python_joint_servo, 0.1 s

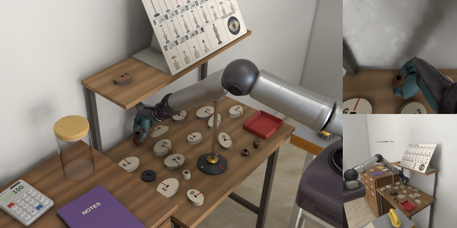R joints -21 73 -22 62 56 9 2, 783 137 46, 16 34 -93, 91 -42 0, 28, tips 15 17 124, 15 76 125, 6 43 74, -10 40 66, -21 39 59. Torso joints 664. Base. Camera -146 976 1070, 54 -59 -60, -74 -67 0
arm.servo_j([-0.370, 1.281, -0.385, 1.074, 0.984, 0.152, 0.028])
arm.gripper.move(0.028)
arm.move_thumb(0.015, 0.017, 0.124)
arm.move_index(0.015, 0.076, 0.125)
arm.move_middle(0.006, 0.043, 0.074)
arm.move_ring(-0.010, 0.040, 0.066)
arm.move_little(-0.021, 0.039, 0.059)
torso.move(0.664)
base.move(0.000, 0.000, 0.000)

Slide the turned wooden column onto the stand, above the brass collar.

arm.servo_j([-0.358, 1.307, -0.364, 1.057, 0.985, 0.133, 0.019])
arm.move_index(0.015, 0.077, 0.125)
arm.move_little(-0.021, 0.039, 0.060)
